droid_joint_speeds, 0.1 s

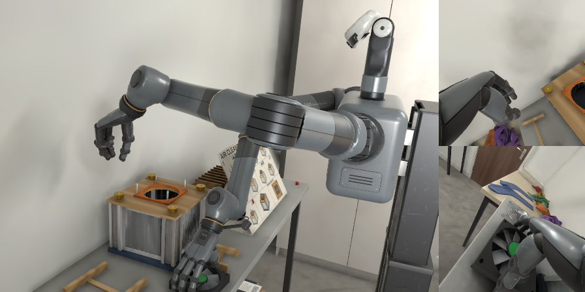R joints 92 -1 -122 77 35 -9 73, 405 274 15, 1 2 -100, 17 98 2, 96, tips 17 -30 113, 31 122 113, 6 123 114, -20 123 111. L joints 84 89 -77 107 81 -58 42, 640 319 353, 0 -1 -100, -100 3 0, 19, tips 16 -29 124, 25 -65 125, 6 -64 125, -13 -41 66. Torso joints 748. Base. Camera 61 1182 697, 32 -90 -29, -94 -35 6

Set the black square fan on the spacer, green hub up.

[0.00, 0.00, 0.00, 0.00, 0.00, 0.00, 0.00, 0.00, -0.002, 0.056, 0.023, -0.012, -0.058, 0.039, 0.000, -0.050, 0.041, 0.009, -0.060, 0.041, 0.00, 0.00, 0.00, 0.00, 0.00, 0.00, 0.00, 0.80, 0.000, 0.000, 0.000, 0.000, 0.000, 0.000, 0.000, 0.000, 0.000, 0.000, 0.000, 0.000, 0.000, 0.000, 0.000, 0.00]
